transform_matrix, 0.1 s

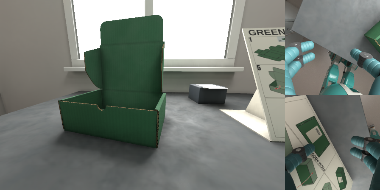R 400 -545 129, 0 0 -100, -92 38 0, 64, tips 0 -41 140, 12 40 142, -12 40 142. L 353 363 192, 8 0 -100, 50 -86 4, 64, tips 0 41 140, 12 -40 142, -12 -40 141. Base. Camera 190 9 154, 97 9 -23, 9 -100 0
right matrix: -0.383 -0.924 -0.004 0.400 -0.924 0.383 0.001 -0.545 0.001 0.004 -1.000 0.129; gripper: 0.064; thumb: 0.000 -0.041 0.140; index: 0.012 0.040 0.142; middle: -0.012 0.040 0.142
left matrix: 0.861 0.501 0.084 0.353 0.503 -0.864 0.001 0.363 0.073 0.041 -0.996 0.192; gripper: 0.064; thumb: 0.000 0.041 0.140; index: 0.012 -0.040 0.142; middle: -0.012 -0.040 0.141
base: 0.000 0.000 0.000

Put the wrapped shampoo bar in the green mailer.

right matrix: -0.383 -0.924 -0.004 0.400 -0.924 0.383 0.002 -0.546 0.000 0.005 -1.000 0.128; thumb: 0.000 -0.040 0.140
left matrix: 0.861 0.501 0.084 0.354 0.503 -0.864 0.002 0.362 0.073 0.040 -0.996 0.192; middle: -0.012 -0.041 0.142
base: 0.000 -0.019 0.000
